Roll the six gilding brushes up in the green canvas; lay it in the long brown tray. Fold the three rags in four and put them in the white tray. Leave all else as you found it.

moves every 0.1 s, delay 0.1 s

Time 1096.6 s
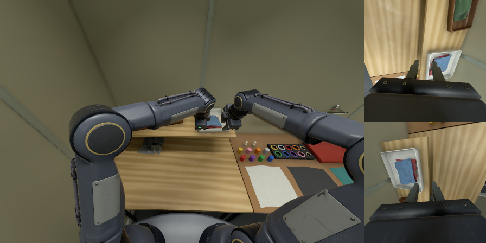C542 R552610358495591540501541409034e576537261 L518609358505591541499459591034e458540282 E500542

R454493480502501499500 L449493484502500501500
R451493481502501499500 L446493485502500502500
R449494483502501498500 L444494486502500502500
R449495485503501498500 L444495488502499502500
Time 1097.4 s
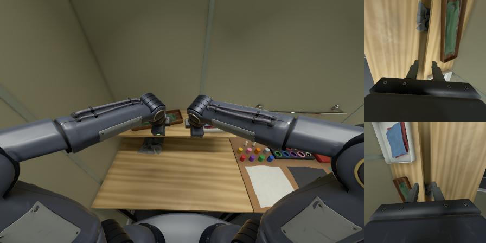C542 R510606346500588547501547412034e566535266 L473606348501588547500453588034e429535258 E500542

R455499493503500500500 L452499494503500501500
R455499494503500500500 L452499494503499500500
R455500494503500500500 L452500494503499500500
R455500494503500500500 L450500494503500500500
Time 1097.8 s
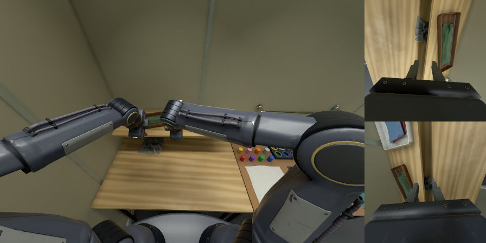C542 R491606343501586551501551414034e554536272 L452606346501586551500449586034e422536246 E500542

R454499495504500501500 L450499495503500501500
R455499496504500501500 L452499496503500501500
R457500496503500500500 L454499497503500500500
R459500497503499500500 L457499497503500500500
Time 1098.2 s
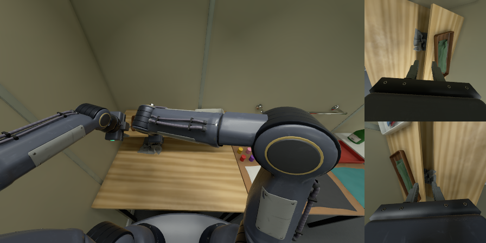C542 R472606342501584555500555416034e540538277 L431606345501584554500446584034e420538237 E500542

R466499498 L464499498503500500500
R475499498502500501500 L473499498
R483499498 L481499498501500501500
R490499498501500500500 L488499498501500501500
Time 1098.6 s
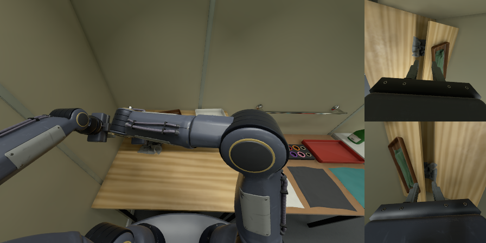C542 R459606341500582557500557418034e530541278 L418606344501582557500443582034e421538235 E500542

R496499499 L495499499
hold
hold
hold
hold
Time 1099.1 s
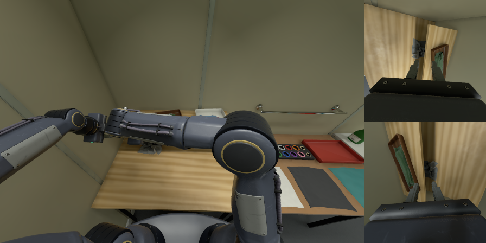C542 R458606341500582557501557418034e529542278 L416606344500582557500443582034e421538235 E500542

hold
R503500499 L503499499
L504499499
R503499499
L502499499
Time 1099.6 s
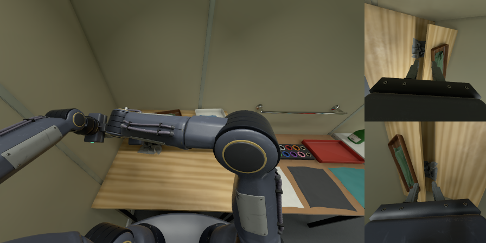C542 R459606341500582557501557418034e529541278 L417606344500582557500443582034e421538235 E500542

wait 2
R501500499 L501500499
R501504499e499504497 L501503499e499505500
R501508499e499509497 L501508499e499510500
R501512498e500514498 L501512499e500514499
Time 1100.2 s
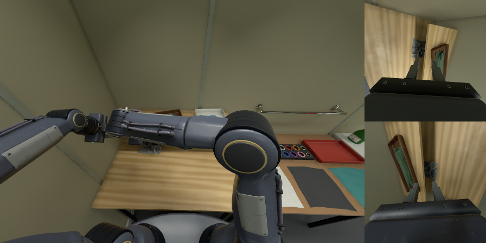C542 R459608341500582557500557418034e529543278 L417607345500582557500443582034e420540235 E500542

R501515499e501517500 L502515499e500517499
R501520499e500520500 L502519498e500520500
R501524499e499521500 L501523498e500521500
R501525499e499521500 L501526499e501521502
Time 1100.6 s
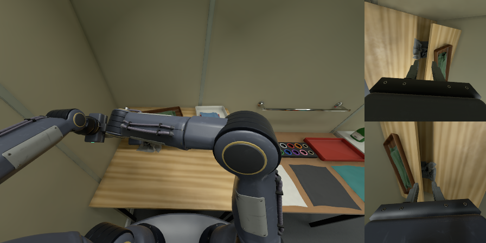C542 R456609348500582557500557418034e527545284 L415609351501582557500443582034e418542242 E500542

R502524499e500521500 L501525499e501521502
R502521499e501521500 L501521499e500521500
R501519498e501521500 L501519499e500521499
R501520498e500521500 L501519499e500521499
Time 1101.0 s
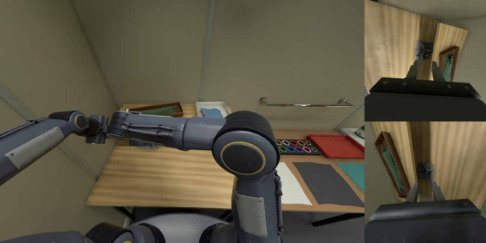C543 R456609351500582557501557418034e526543287 L414609354500582557500443582034e418540245 E500542

R501519499e500521500 L501519499e500521499
R501519499e500521500 L501520499e500521500
R501521499e500521500 L501520499e500521500
R501521499e500521500 L502520498e500521500
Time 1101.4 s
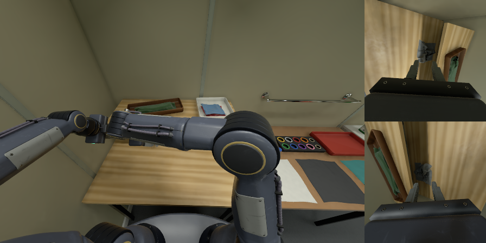C542 R456612349500582557500557418034e526547285 L415612352501582557500443582034e418543243 E500542

R501519499e500521500 L502519499e500521499
R501520499e501521500 L501520499e500521500
R501520499e501521500 L501519499e500521500
R501521499e500521500 L501520499e500521500
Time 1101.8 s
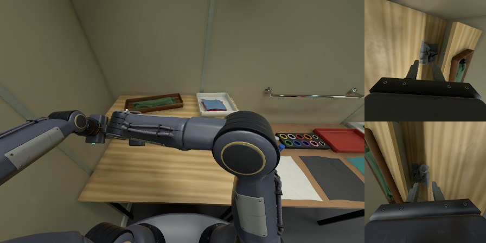C542 R456611347500582557501557418034e526546283 L414611350500582557500443582034e418542241 E500542

R501519499e500520500 L501519499e500521500
R501520499e500520500 L501520499e500520500
R501519499e501520500 L501519499e500520500
R501519499e500520500 L501519499e500520500
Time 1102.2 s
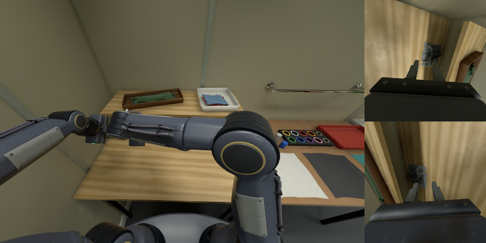C542 R457613347500582557501557418034e527547284 L415613350500582557500443582034e419544241 E500542

R501518499e501521500 L501519499e500521499
R501520499e500521500 L501520499e500521500
R501520499e500521500 L501519499e500521500
R501520499e500521500 L501519499e500520500
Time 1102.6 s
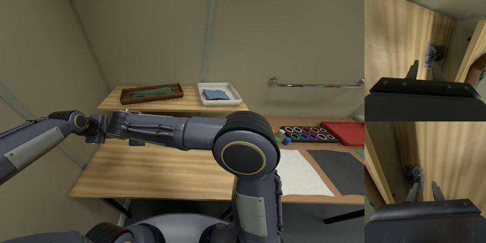C542 R458617350500582557501557418034e528552287 L417617353500582557500443582034e420548244 E500542

R501519499e501521500 L501519499e500521500
R501519499e500520500 L501520499e500520500
R501520499e500520500 L501520499e500520500
R501519499e500520500 L501518499e500520500
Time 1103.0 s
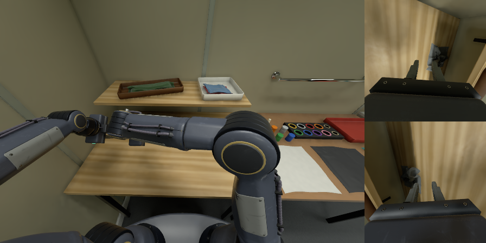C542 R457612346500582557501557418034e528546283 L416612349500582557500443582034e419543241 E500542

R501516499e501520500 L501516499e500521499
R501512499e501519499 L501512499e500520498
R501508499e501512499 L501507499e500513499
Re500505500 L501502499e500505500
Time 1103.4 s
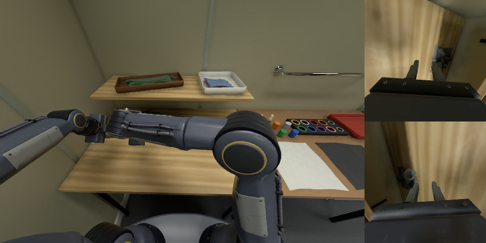C542 R458609346501582557499557418034e527545282 L416609350501582557501443582034e418542240 E500542

hold
hold
R500505508501500500500 L500505508501500500500
R498510519 L500511518
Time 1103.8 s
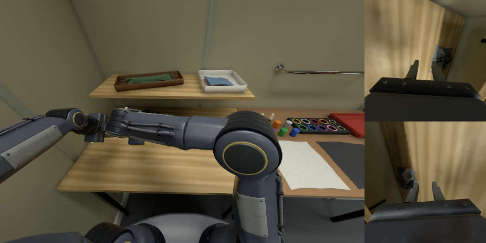C542 R457608348500582557500557418034e527543285 L416608351501582557500443582034e419540243 E500542

R497517532502500500500 L499517530502499500500
R495521539503500501500 L499521537503499500500
R495522541503500501500 L499522540503500500500
R496521541503500500500 L499521540504500500500
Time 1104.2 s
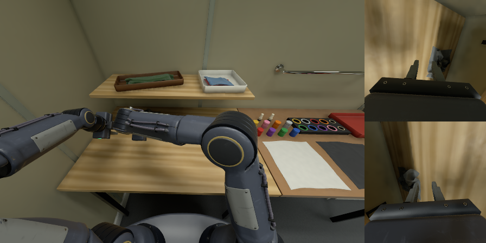C542 R455616363500580560500560420034e521550293 L415616365501580560500440580034e423538261 E500542

R497519539504499500500 L499520538504500500500
R497518537504499501500 L499518535504500501500
R499515533503500501500 L500515532
R500513531 L501512530502500500500
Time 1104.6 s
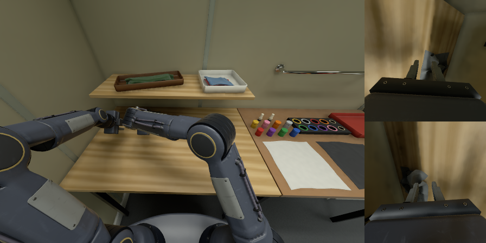C542 R454624379500577563500563423034e516558300 L414625381500577563500437577034e424541278 E500542

R500511528 L501510527
R501510525501500500500 L501509524
R501508518 L501508517
R501508511 L501507510
